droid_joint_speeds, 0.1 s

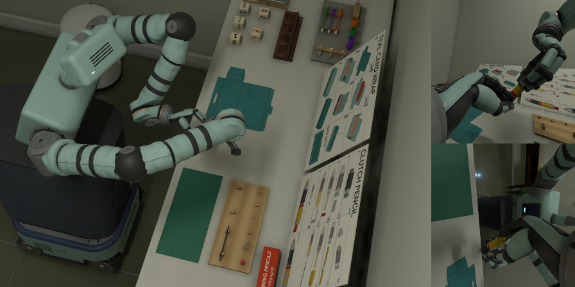R joints 135 43 -104 67 -62 123 -29, 536 -27 161, -3 57 -82, -93 -32 -18, 28, tips 12 19 105, 18 60 105, 4 60 105. L joints 141 30 -120 134 83 -144 -106, 528 4 120, 80 -47 -38, -60 -63 -49, 10, tips 14 -27 105, 18 -50 105, 5 -49 105. Torso joints 92. Base. Camera 791 -1051 1777, -11 52 -84, 97 24 2

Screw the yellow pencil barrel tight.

[0.44, 0.07, -0.15, 0.60, -0.54, -0.55, -1.12, 0.65, 0.000, 0.000, 0.000, 0.000, 0.000, 0.000, 0.000, 0.000, 0.000, 0.01, 0.01, 0.01, 0.00, 0.00, 0.01, -0.01, 1.00, 0.000, 0.000, 0.000, 0.000, 0.000, 0.000, 0.000, 0.000, 0.000, -0.003, 0.000, 0.000, 0.00]
